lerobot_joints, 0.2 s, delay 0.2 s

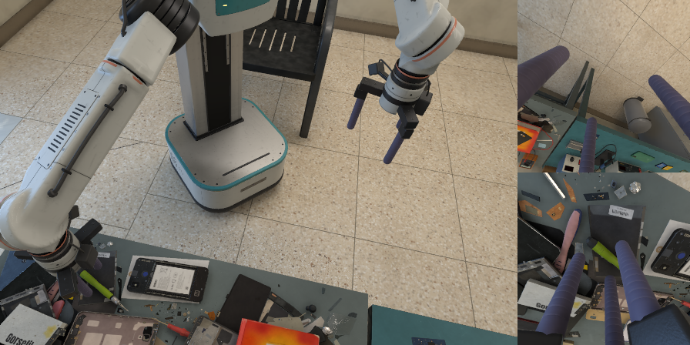R joints 107 14 -55 63 77 -78 -64, 604 -672 790, 0 0 -100, -39 92 0, 48. L joints 129 -9 26 61 8 -82 53, 709 -8 950, 0 0 -100, 0 100 0, 116. Torso joints 637. Camera 988 -550 1513, -47 36 -80, 55 84 6
{"right_j1.pos": 106.7, "right_j2.pos": 13.8, "right_j3.pos": -55.5, "right_j4.pos": 62.5, "right_j5.pos": 77.3, "right_j6.pos": -78.2, "right_j7.pos": -64.2, "right_grip.pos": 41, "left_j1.pos": 129.4, "left_j2.pos": -9.0, "left_j3.pos": 25.9, "left_j4.pos": 61.3, "left_j5.pos": 8.1, "left_j6.pos": -82.3, "left_j7.pos": 52.6, "left_grip.pos": 100, "t1.pos": 636.7}

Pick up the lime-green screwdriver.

{"right_j1.pos": 105.0, "right_j2.pos": 13.7, "right_j3.pos": -55.4, "right_j4.pos": 62.5, "right_j5.pos": 78.5, "right_j6.pos": -76.7, "right_j7.pos": -65.2, "right_grip.pos": 41, "left_j1.pos": 129.4, "left_j2.pos": -9.0, "left_j3.pos": 25.9, "left_j4.pos": 61.3, "left_j5.pos": 8.2, "left_j6.pos": -82.4, "left_j7.pos": 52.6, "left_grip.pos": 100, "t1.pos": 636.3}
